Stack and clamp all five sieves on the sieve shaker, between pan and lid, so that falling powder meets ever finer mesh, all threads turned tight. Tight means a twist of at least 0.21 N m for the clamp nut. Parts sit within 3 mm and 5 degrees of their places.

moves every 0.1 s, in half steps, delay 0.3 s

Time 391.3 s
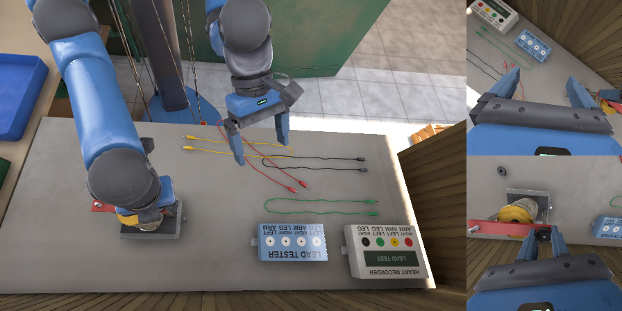C567 R470632274500600500599500515029e433578345 L525605298527581447411499454094e504609391

R500498500500610500500
R500498500500610500500
R500498500499610501500
R500498500499610501500
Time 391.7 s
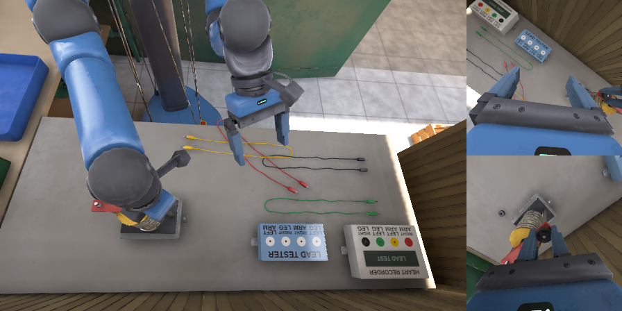C567 R470632274500600500578500437029e433578345 L525605298527581447411499454094e504609391

R500498500500610500500
R500498500500610500500
R500498500500610500500
R500498500499602499512
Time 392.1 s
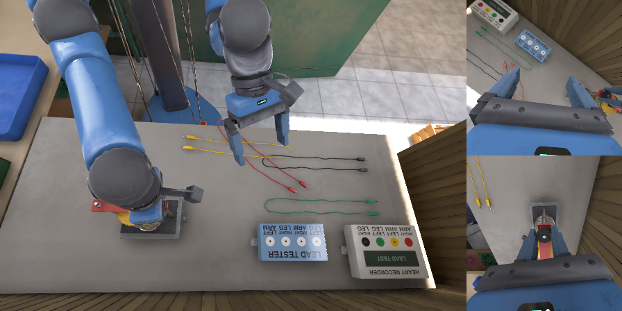C567 R470632274500600500505500400029e434578345 L525605298527581447411499454094e504609391

R500498500500562500500
R500500500500522500500
hold
hold
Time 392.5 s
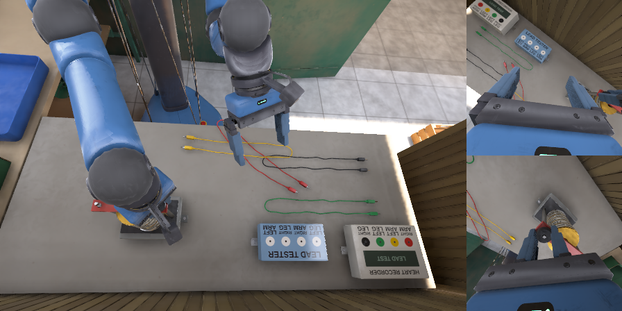C567 R470632274500600500430500428029e433578345 L525605298527581447411499454094e504609391

hold
R499500501500452500500
R499500501500406500500
R499500501500392500500
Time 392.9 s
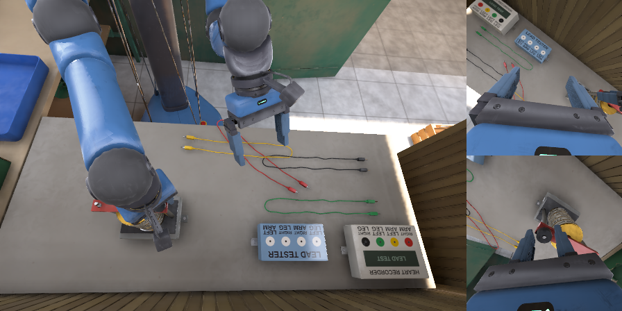C567 R470632274500600500424500435041e433578345 L525605298527581447411499454094e504609391

R501500501500392500500
R501498501500390500500
R500498500500390500500
R499500501500392500500
